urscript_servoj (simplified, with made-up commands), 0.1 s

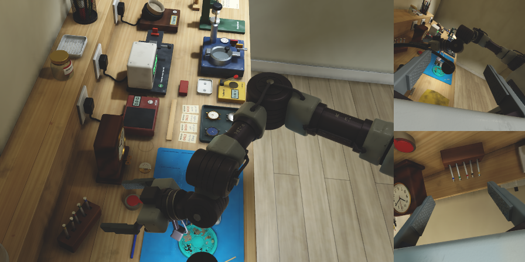R joints 83 35 -89 102 -68 -65 156, 688 -208 137, 84 -19 -50, 22 98 0, 104. L joints 65 51 -43 89 -56 52 -103, 533 129 323, -5 -100 -7, -94 3 34, 104. Torso joints 732. Camera 542 252 954, -1 -65 -76, -100 -6 7
right: servoj([1.4446, 0.6074, -1.5531, 1.7876, -1.1866, -1.1300, 2.7313])
right: rq_move(1)
left: servoj([1.1305, 0.8862, -0.7520, 1.5574, -0.9719, 0.9061, -1.7989])
left: rq_move(0)
set_torso([0.732])

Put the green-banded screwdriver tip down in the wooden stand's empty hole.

halt
